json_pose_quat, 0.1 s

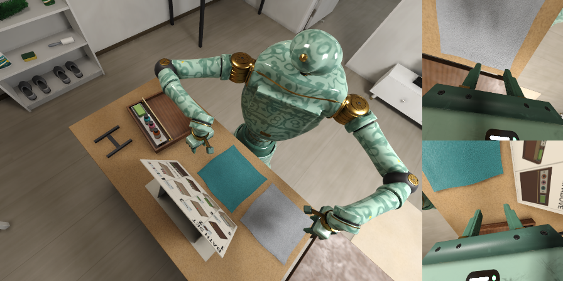R 417 -274 939, 0 -1 -100, 89 -45 0, 48. L 526 275 920, 0 1 -100, -96 28 1, 50. Base. Camera 779 -144 1745, -46 -10 -88, -39 91 10
{"right": {"position": [0.417, -0.274, 0.939], "rotation": [0.003, 0.851, 0.526, -0.001], "gripper": 0.048}, "left": {"position": [0.526, 0.275, 0.920], "rotation": [0.000, 0.599, -0.801, -0.003], "gripper": 0.050}, "base": [0.000, 0.000, 0.000]}

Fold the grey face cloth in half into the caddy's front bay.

{"right": {"position": [0.431, -0.222, 0.940], "rotation": [0.001, 0.849, 0.529, 0.003]}, "left": {"position": [0.540, 0.274, 0.906], "rotation": [-0.001, 0.584, -0.811, 0.001]}}
